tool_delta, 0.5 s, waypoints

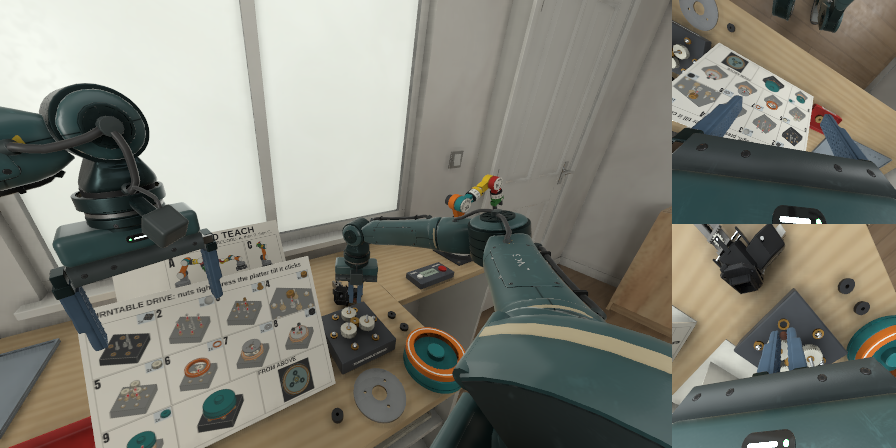R 55 477 560, 0 100 1, 100 0 -6, 11. L -210 216 234, 0 100 0, -74 0 -68, 110. Base. Camera 572, 0 40 91, 100 0 0

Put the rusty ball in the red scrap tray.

R421487421500499501498 L500500500 B500500500
